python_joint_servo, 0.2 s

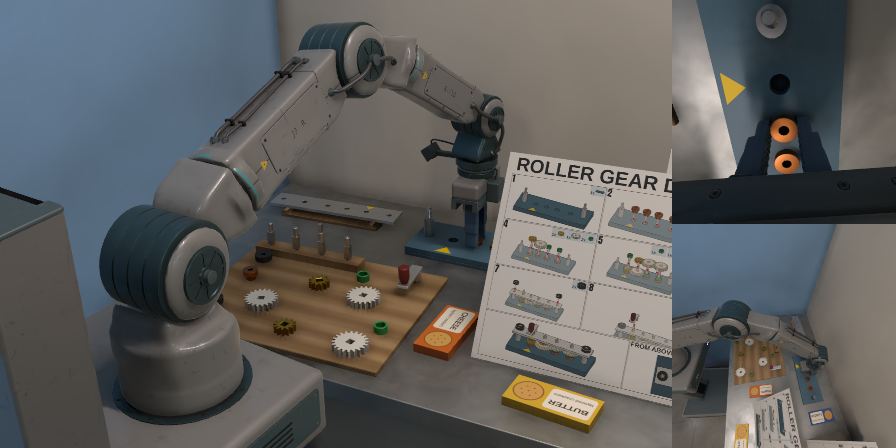R joints -2 63 -10 61 11 56 74, 725 -39 34, 0 -1 -100, 99 12 0, 24. Torso joints 596. Base. Camera -538 -693 765, 72 54 -44, 58 -81 -5
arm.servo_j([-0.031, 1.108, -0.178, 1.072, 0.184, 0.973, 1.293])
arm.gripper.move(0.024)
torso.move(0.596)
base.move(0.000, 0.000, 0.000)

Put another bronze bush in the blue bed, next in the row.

arm.servo_j([-0.031, 1.110, -0.177, 1.076, 0.184, 0.968, 1.292])
arm.gripper.move(0.014)
